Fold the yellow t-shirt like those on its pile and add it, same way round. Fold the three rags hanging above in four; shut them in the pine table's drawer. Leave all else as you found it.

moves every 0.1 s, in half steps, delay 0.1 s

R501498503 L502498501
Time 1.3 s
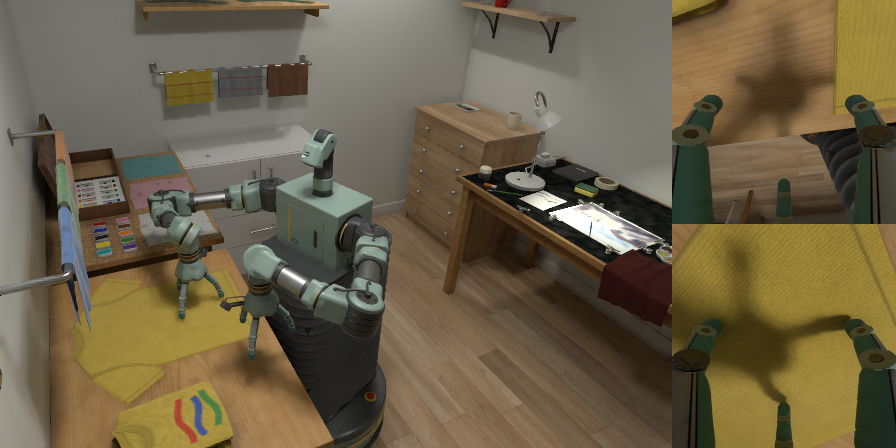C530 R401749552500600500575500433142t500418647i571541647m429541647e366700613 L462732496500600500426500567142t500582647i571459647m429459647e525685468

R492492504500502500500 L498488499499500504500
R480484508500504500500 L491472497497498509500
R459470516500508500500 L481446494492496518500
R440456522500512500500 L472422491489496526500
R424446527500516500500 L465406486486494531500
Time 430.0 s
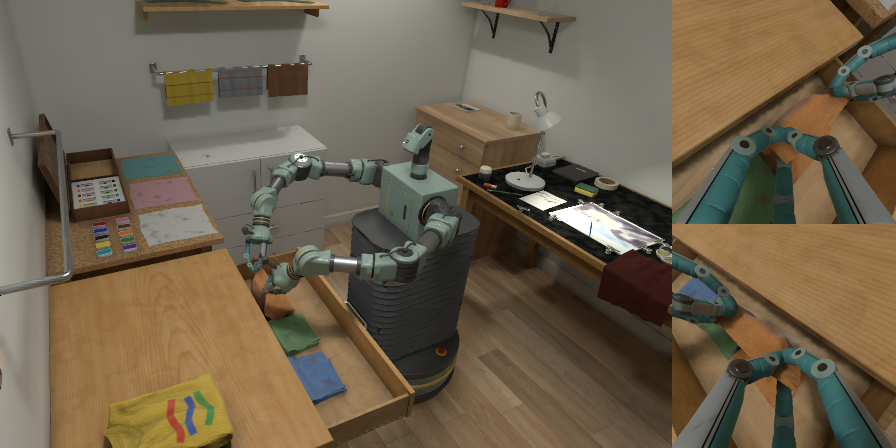C530 R441754599496573432443554562000t500494648i507501648m492505649e474701703 L455754572441573535482446582000t500505647i505497648m490494648e561711554

R487514496 L487512496495504503500
hold
hold
hold
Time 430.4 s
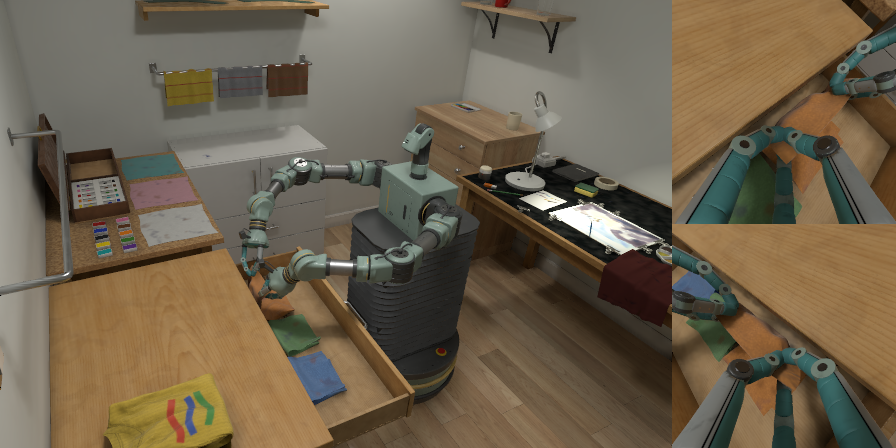C530 R440756598496573432441553561000t500494648i507501648m492505649e474704701 L453756571441573534484448584000t500505647i505497648m490494648e559712556

hold
R505502504501498503500 L505502504498502499500
R509508505501496504500 L511510506497504501500
R514518509500494506500 L516518509495506503500
R517524512501492509500 L520526511495508503500
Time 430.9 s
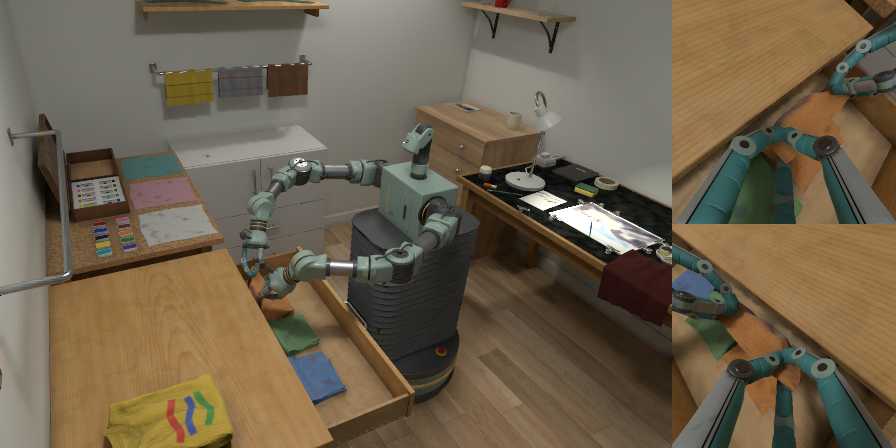C530 R440757598495573432439552560000t500494648i507501648m492505649e474704702 L454757571441573534486449585000t500505647i505497648m490494648e560713555

R523530514501490509500 L523530514492510504500
R523530514501490511500 L525532513492510504500
R525532514501488511500 L527532515490512505500
R525532514501488511500 L525532514490512505500
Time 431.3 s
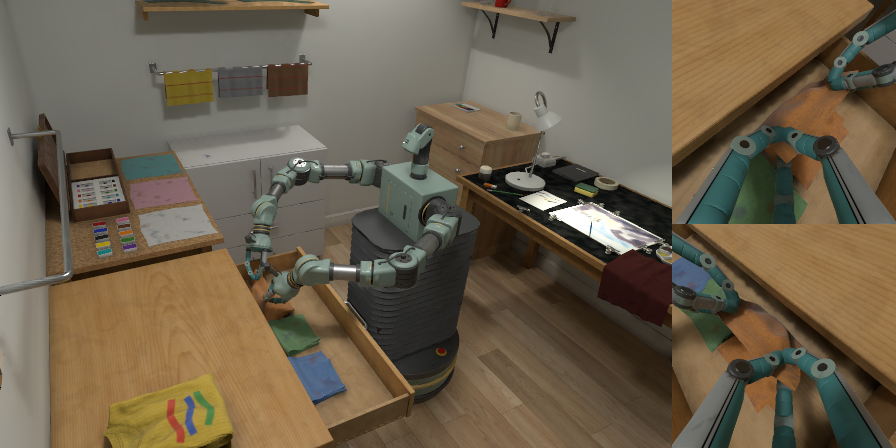C530 R443762600495573432433548557000t500494648i507501648m492505649e473705705 L458763573441573535491452587000t500505647i505497648m490494648e563716553

R527532515501488511500e497508509 L525532514490512505500
R527532515501488511500 L525532514490512505500
R528530518500486513500 L525530513490514505500
R528530518502486513500 L525528513489514507500
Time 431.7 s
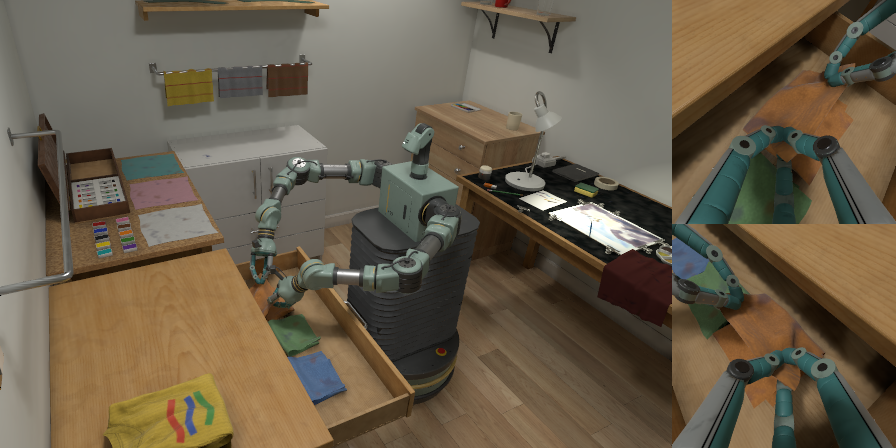C530 R447768602495573432427544552000t500494648i507501648m492505649e472706707 L461768575441573534499457590000t500505647i505497647m490494648e567718551

R532528519502486513500 L527526515489514507500
R534524519502486513500 L530524516489514507500
R535520522500488513500 L534520518490512505500
R535516522501488511500 L534516518490512505500
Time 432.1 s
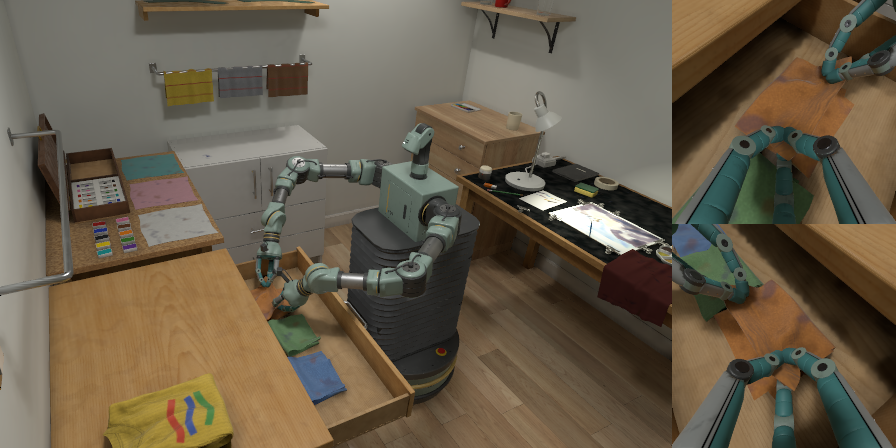C530 R452773605495573432420538547000t500493648i507501648m492505649e472705709 L466773577441573535507462592000t500505647i505497647m490494648e570720549

R531510521499490508500 L530510516492510504500
R526506517500492506500 L525506513494508504500
R517502512 L516502508
L511500504497502501500
